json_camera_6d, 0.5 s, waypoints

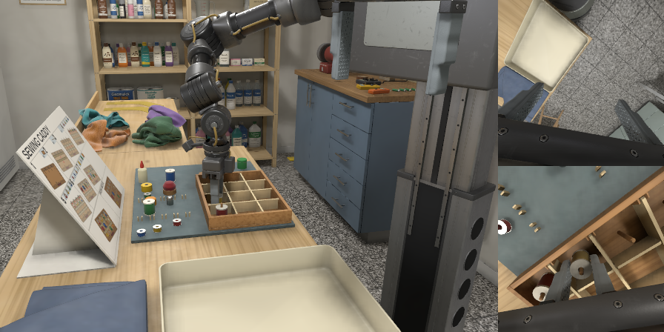R -85 83 1129, -2 94 34, 19 -33 93, 29. L 143 -97 451, -1 94 34, 60 27 -75, 110. Base. Camera 505, 1 -94 -34
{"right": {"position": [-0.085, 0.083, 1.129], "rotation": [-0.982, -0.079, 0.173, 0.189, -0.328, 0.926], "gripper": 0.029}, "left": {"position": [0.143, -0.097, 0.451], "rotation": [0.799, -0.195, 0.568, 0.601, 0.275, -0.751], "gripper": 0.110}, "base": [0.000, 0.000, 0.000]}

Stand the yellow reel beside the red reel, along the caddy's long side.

{"right": {"position": [-0.085, 0.084, 1.130], "rotation": [-0.982, -0.080, 0.173, 0.190, -0.327, 0.926], "gripper": 0.044}, "left": {"position": [0.143, -0.097, 0.451], "rotation": [0.800, -0.195, 0.568, 0.600, 0.275, -0.751], "gripper": 0.110}, "base": [0.000, 0.000, 0.000]}
